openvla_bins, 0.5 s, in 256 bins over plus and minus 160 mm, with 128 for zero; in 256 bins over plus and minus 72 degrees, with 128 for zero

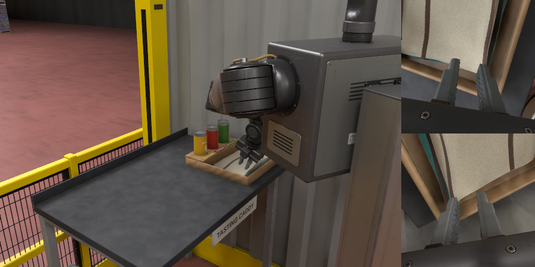R 304 65 1674, -18 70 69, -73 -56 38, 22. L 178 125 1519, -17 69 71, 73 57 -38, 22. Base. Camera 1537, 0 -93 -36

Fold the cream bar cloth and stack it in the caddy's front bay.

118 50 106 128 128 127 144 119 50 106 128 128 127 144 128 128 128
